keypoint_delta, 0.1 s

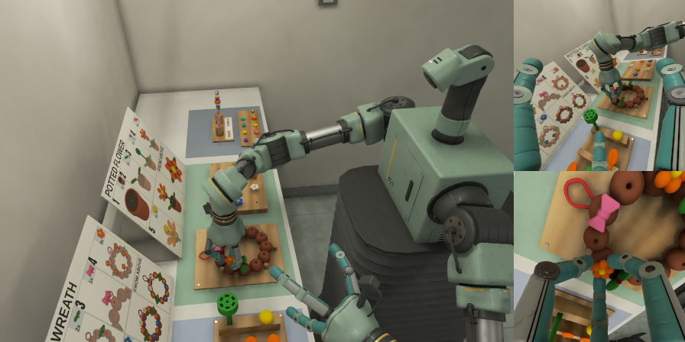R -87 814 629, -1 100 -5, 100 1 10, 22, tips 0 -17 146, 17 10 146, -18 11 147. L 73 578 401, -59 7 80, 77 -23 59, 142, tips 0 82 147, 71 -41 147, -71 -41 147. Base. Camera 871, -1 63 77, 100 1 0

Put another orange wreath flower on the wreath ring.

R500500500514500502485500499t500503498i497498499m503498499 L500500500500500500500500500 B500500500
